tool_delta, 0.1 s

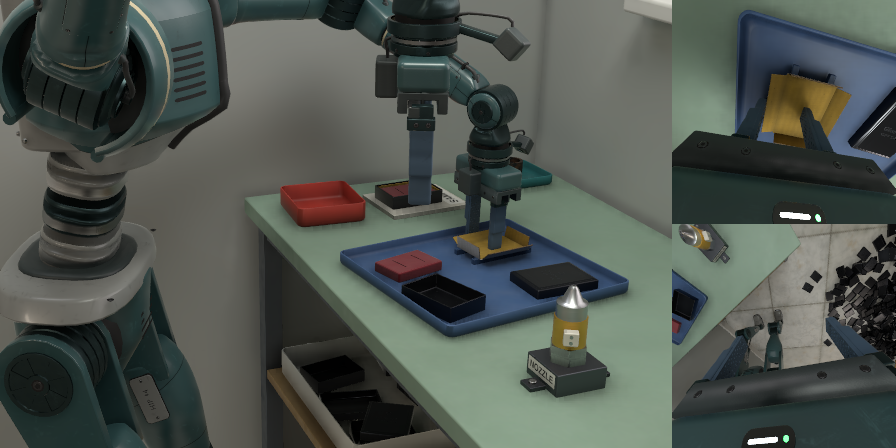R 85 342 1050, 0 100 0, -7 0 -100, 110. L 238 637 1642, -1 100 3, 49 3 -87, 48. Base. Camera 1514, 0 35 94, 100 -1 0

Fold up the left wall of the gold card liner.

R503499501500500500500 L499502509518500500495 B500500500
